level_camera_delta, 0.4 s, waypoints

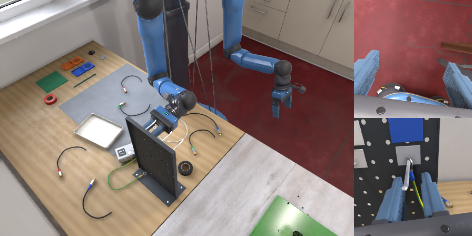R -134 724 543, -67 0 -74, -74 -12 67, 26. L 486 971 871, 17 95 -26, -74 -5 -67, 94. Base. Camera 1700, -2 76 65, 100 3 0

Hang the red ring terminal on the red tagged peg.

R533500537 L500500500 B499501500
